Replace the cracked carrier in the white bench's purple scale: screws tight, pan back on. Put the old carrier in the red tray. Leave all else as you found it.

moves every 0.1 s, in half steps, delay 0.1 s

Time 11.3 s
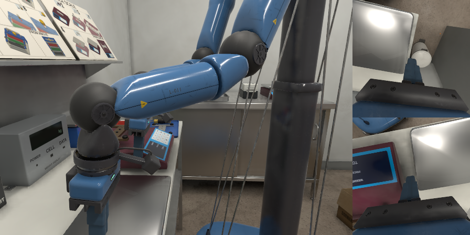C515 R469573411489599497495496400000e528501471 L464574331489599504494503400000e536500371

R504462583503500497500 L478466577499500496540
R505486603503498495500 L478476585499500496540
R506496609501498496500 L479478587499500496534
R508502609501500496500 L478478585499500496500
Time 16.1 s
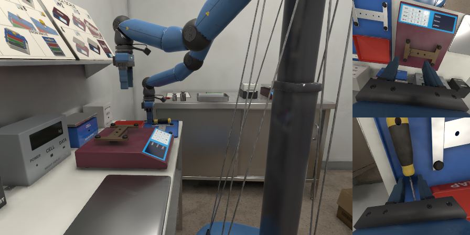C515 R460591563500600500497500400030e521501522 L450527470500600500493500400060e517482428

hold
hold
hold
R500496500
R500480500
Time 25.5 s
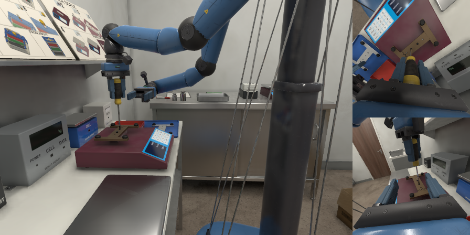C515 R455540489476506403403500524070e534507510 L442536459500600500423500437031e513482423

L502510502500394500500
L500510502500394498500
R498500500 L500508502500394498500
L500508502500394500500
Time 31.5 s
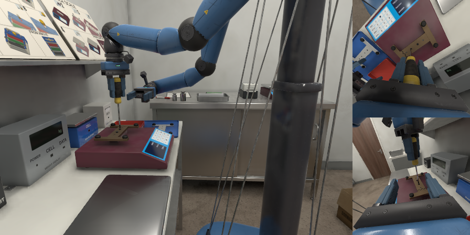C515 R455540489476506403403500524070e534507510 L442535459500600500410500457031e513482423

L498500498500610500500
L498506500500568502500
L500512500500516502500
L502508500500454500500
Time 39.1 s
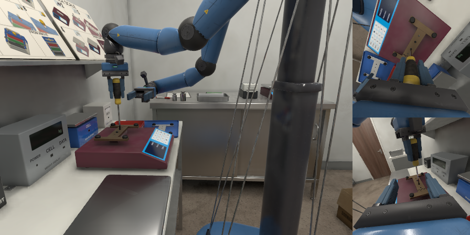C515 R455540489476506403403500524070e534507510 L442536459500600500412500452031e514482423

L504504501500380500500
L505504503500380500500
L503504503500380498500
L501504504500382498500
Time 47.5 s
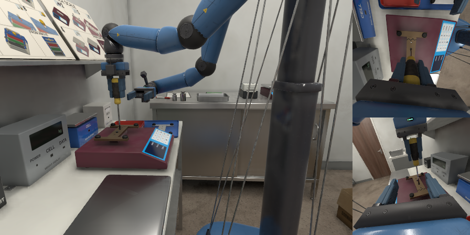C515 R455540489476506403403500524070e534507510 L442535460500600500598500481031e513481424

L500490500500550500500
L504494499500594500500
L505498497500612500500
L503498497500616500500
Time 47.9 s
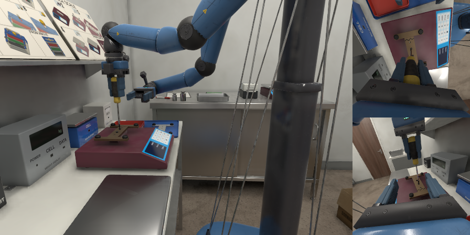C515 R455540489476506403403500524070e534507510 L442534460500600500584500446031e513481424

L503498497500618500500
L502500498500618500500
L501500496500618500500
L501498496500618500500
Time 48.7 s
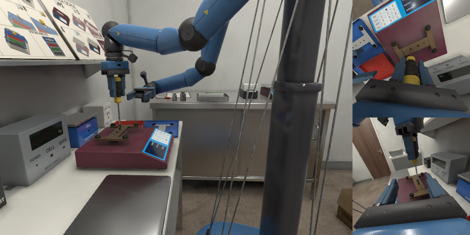C515 R455540489476506403403500524070e534507510 L443534459500600500429500430031e514482423

L496498499500618500500
L496500499500610500500
L498506498500568502500
L500512500500516502500
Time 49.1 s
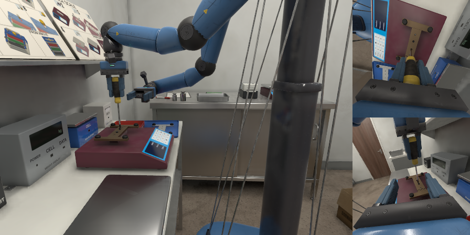C515 R455540489476506403403500524070e534507510 L442534459501600500400501509031e513482423

L504510499500454500500
L504510501500404500500
L504510501500384500500
L502510502500380500500
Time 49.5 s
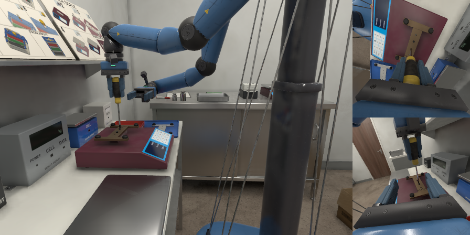C515 R455540489476506403403500524070e534507510 L443535459500600500404500473031e514482423

L502510502500380500500
L500510502500380500500
L500510502500380500500
L500510502500380500500
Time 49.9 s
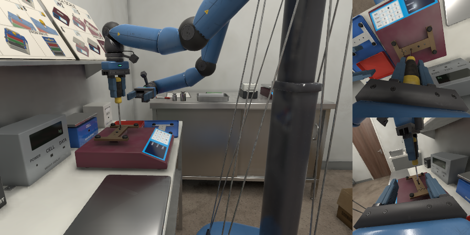C515 R455540489476506403403500524070e534507510 L443534459500600500451500413031e514482423

L498510502500380500500
L498510500498380500500
L498510500498378500500
L498510500498378500500
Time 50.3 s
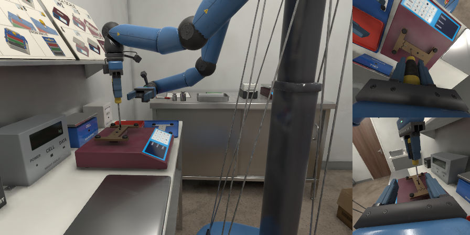C515 R455540489476506403403500524070e534507510 L443534460501600501548500412031e513481424

L498510498498380500500
L498510498498388500500
L497504497498430500500
L499498496498482500500
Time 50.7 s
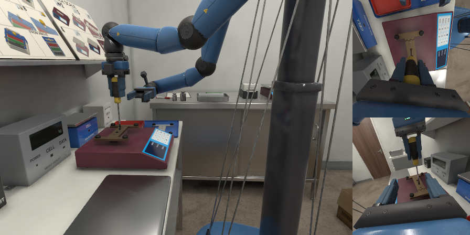C515 R455540489476506403403500524070e534507510 L442534461500600501597500475031e513481424

L502496498498544500500
L504494501500592500500
L506496499500612500500
L505498497500616500500
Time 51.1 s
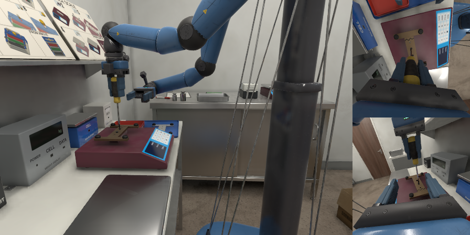C515 R455540489476506403403500524070e534507510 L442534460500600500584500446031e513482424

L503500497500618500500
L502500498500618500500
L499500496500618500500
L499500496500618500500
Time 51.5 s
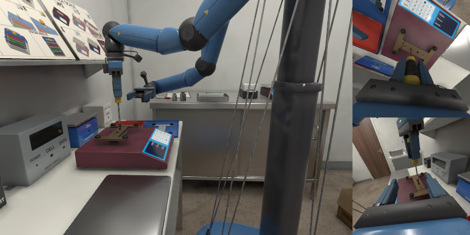C515 R455540489476506403403500524070e534507510 L443534460500600500511500401031e514482423

L499498496500618500500
L499498496500618500500
L500498498500618500500
L500500498500616500500
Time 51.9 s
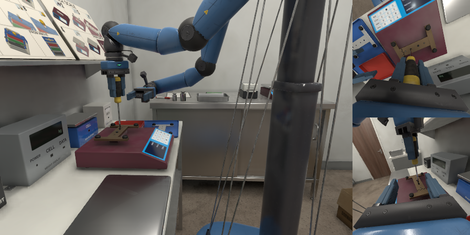C515 R455540489476506403403500524070e534507510 L443534459500600500429500430031e514482423

L498500498500618502500
L496500499500610502500
L498506498500568500500
L500510500500516500500
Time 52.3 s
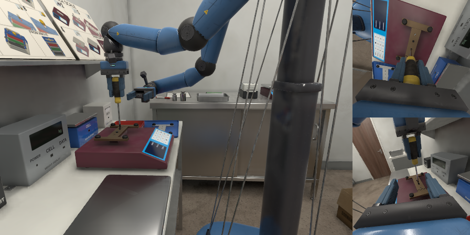C515 R455540489476506403403500524070e534507510 L442534459500600500400500510031e513482423

L502510500500454500500
L504510501500404500500
L504510501500384500500
L502510502500380500500
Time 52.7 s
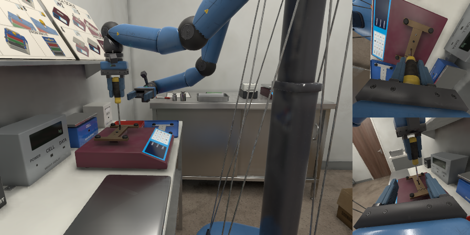C515 R455540489476506403403500524070e534507510 L443534459500600500404500473031e514482423

L502510502500380500500
L502510502500380500500
L500510502500380500500
L500510502500380500500
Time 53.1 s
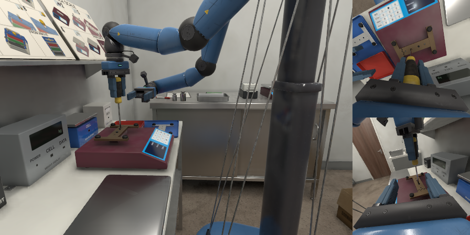C515 R455540489476506403403500524070e534507510 L443534459500600500451500413031e514482423

L498510502498378500500
L498510500498378500500
L498510500498380500500
L498510498498380500500
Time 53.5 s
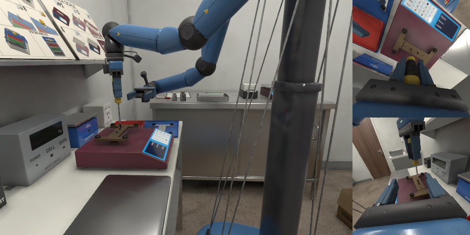C515 R455540489476506403403500524070e534507510 L443534460500600501548500412031e513481424

L498510498498380500500
L497510497498386500500
L497510497498430500500
L499512496498474500500
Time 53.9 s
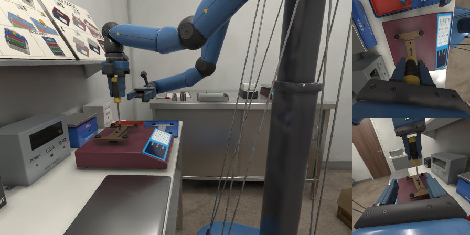C515 R455540489476506403403500524070e534507510 L442534461500600501595500470031e513481424

hold
hold
L500502498
L500492498498506500500
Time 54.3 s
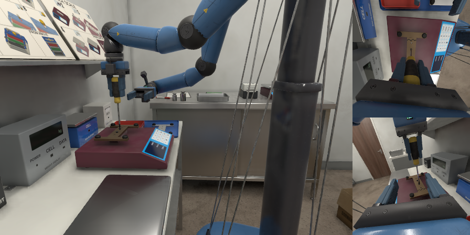C515 R455540489476506403403500524070e534507510 L442534461500600501598500480031e513481424

L502490500498548500500
L504494499500594500500
L506498499500614500500
L504498499500618500500
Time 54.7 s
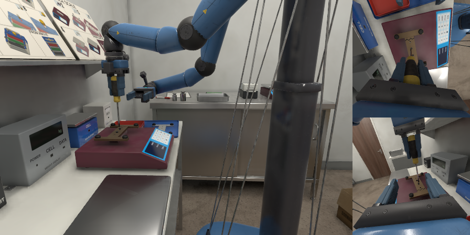C515 R455540489476506403403500524070e534507510 L442533460500600500578500437031e513482424

L503498497500618500500
L501500496500618500500
L499500496500618500500
L499500496500618500500
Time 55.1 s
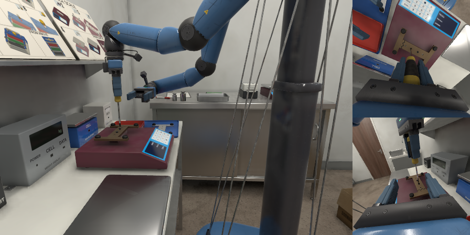C515 R455540489476506403403500524070e534507510 L443533460500600500499500400031e514482423

L501498496500618500500
L502498498500618500500
L500498498500618500500
L498500498500618502500
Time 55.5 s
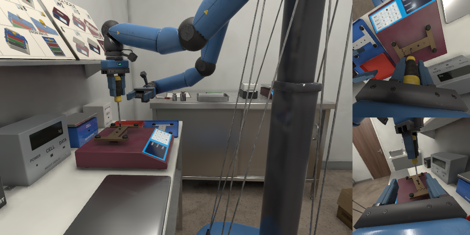C515 R455540489476506403403500524070e534507510 L443533459500600500429501430031e514482423

L496500499500616502500
L496498499500608500500
L498498498500568500500
L500498500500524500500
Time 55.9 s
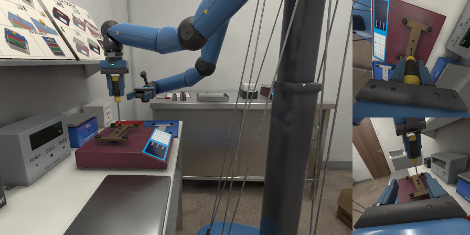C515 R455540489476506403403500524070e534507510 L442533459500600500400500509031e513482423

L502500500
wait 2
L500498500
L500500500
L498502502
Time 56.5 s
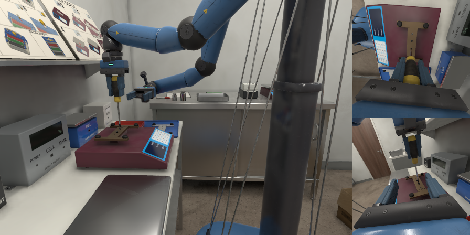C515 R455540489476506403403500524070e534507510 L442533459500600500402500520031e513482423

L499508504
L501512504
L502512502500474502500
L504508499500426500500
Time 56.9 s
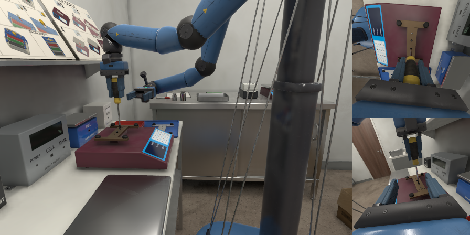C515 R455540489476506403403500524070e534507510 L442535459500600500402500520031e513481423

L502508500500392500500
L502508500500382500500
L502508500500382500500
L502508500500382500500
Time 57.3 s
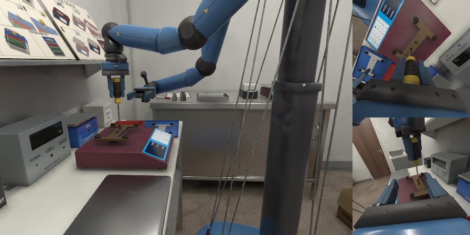C515 R455540489476506403403500524070e534507510 L442535459500600500412500452031e513481424

L502508502500380500500
L500508502500380500500
L500508502502380500500
L500508500502380502500
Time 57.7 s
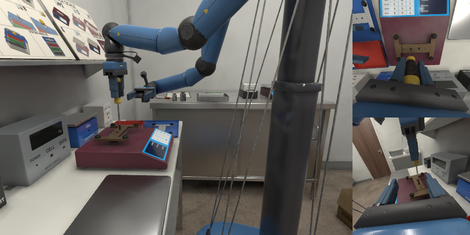C515 R455540489476506403403500524070e534507510 L442535460500600499483499401031e513481424

L498508502500382502500
L498508502500380500500
L498508500500380500500
L498508500500380502500
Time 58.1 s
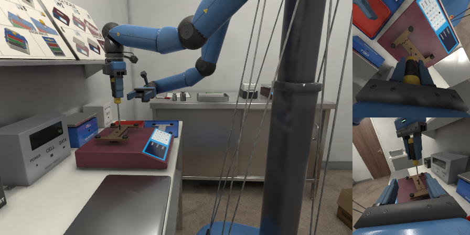C515 R455540489476506403403500524070e534507510 L442535460500600500567500426031e513481424

L498504500500408502500
L500496498500456502500
L500494498500514502500
L502494500500572500500
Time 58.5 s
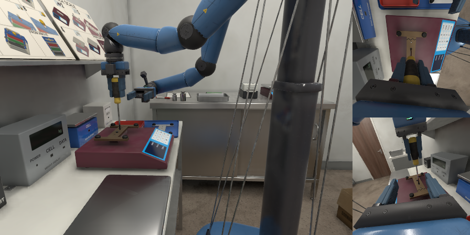C515 R455540489476506403403500524070e534507510 L442535460500600500598500480031e513481424

L502496500500606500500
L502498500500616500500
L502500498500618500500
L502498498500618500500
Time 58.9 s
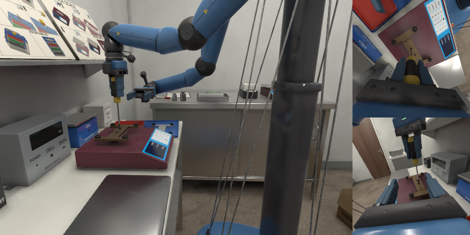C515 R455540489476506403403500524070e534507510 L442534460500600500562500422031e513482424

L502498498500618500500
L500500498500618500500
L500500498498618500500
L500498498498618500500
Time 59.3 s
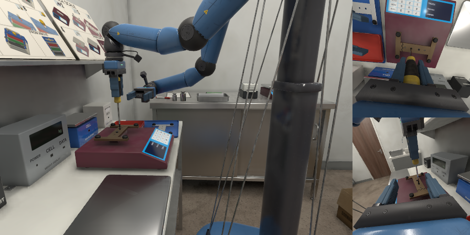C515 R455540489476506403403500524070e534507510 L442534460500600500478500403031e514482423

L500498498500618500500
L500498498500618500500
L500500500500618500500
L498500500500618500500
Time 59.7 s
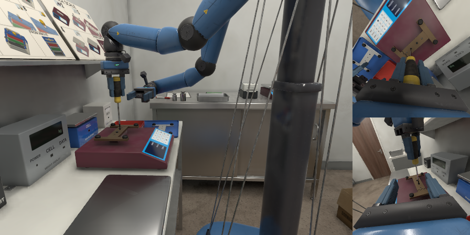C515 R455540489476506403403500524070e534507510 L442534459500600500410500457031e513482423

L498502500500592500500
L500508500500542500500
L500510500500484500500
L504508499500426500500
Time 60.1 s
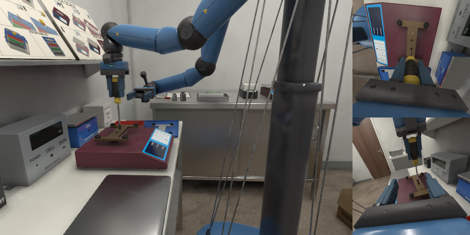C515 R455540489476506403403500524070e534507510 L442535459500600500402500519031e513481423

L504508499500392500500
L502508500500382500500
L502508500500380500500
L502508500500380500500
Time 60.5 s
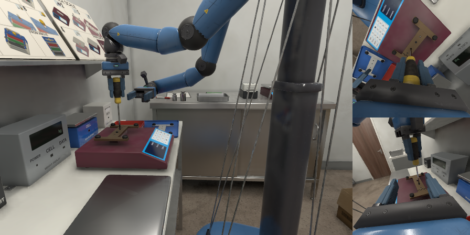C515 R455540489476506403403500524070e534507510 L442535459499600500412499452031e513482423

L502508502500380500500
L500508502500380500500
L500508500502380500500
L500508500502380500500
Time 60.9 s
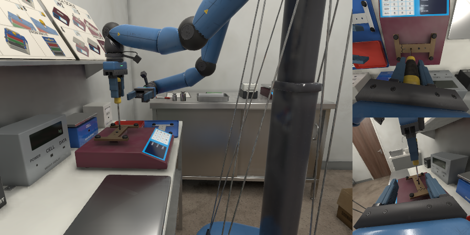C515 R455540489476506403403500524070e534507510 L443535460500600499483499402031e513482424

L500508502500380500500
L498508502500380500500
L498508500500380500500
L498508500500380500500
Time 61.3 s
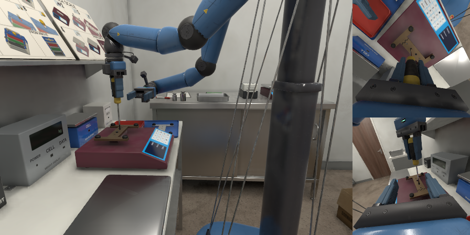C515 R455540489476506403403500524070e534507510 L442535460500600500566500425031e513481424

L500508500500406502500
L500508500500454502500
L500506500500486500500
hold
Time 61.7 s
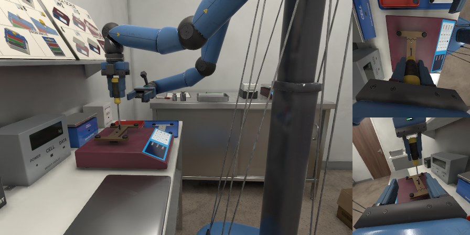C515 R455540489476506403403500524070e534507510 L442535460500600500598500480031e513481424

hold
L500498498
L500492498500508500500
L502490500500550500500
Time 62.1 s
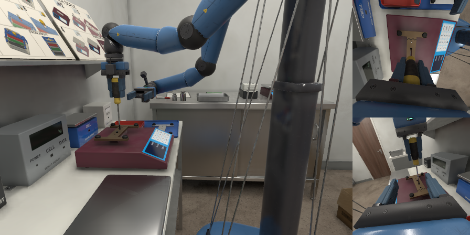C515 R455540489476506403403500524070e534507510 L442535460500600500598500481031e513481424

L502494500500594502500
L504498499500614500500
L502498498500618500500
L502498498500618500500
